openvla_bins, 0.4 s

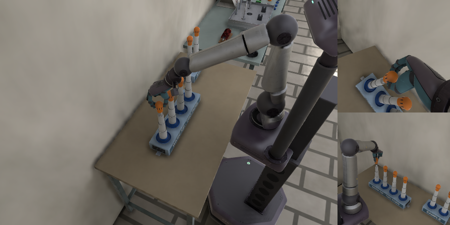R -45 -36 1075, 6 64 77, -99 -4 11, 29, tips 16 23 124, 24 67 125, 6 67 125, -10 43 56, -22 42 51. Base. Camera 1884, -6 -64 -77

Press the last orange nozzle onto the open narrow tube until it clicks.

128 128 129 127 129 129 38 128 128 128 128 128 128 128 128 128 128 128 128 128 128 128 128 128 128
